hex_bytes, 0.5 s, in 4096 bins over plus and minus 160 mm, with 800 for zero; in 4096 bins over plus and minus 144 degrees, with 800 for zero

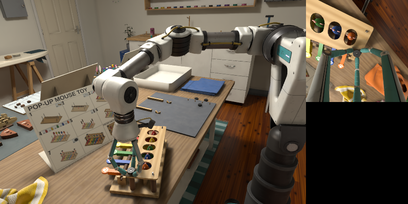R -97 505 514, 0 100 0, -27 0 -96, 28, tips 0 -20 199, 17 10 199, -17 11 199. Base. Camera 612, -2 44 90, 100 4 0

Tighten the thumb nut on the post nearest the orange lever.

8027FB7F87FD8004B1CB48007D880082580F8027D880A801800800800
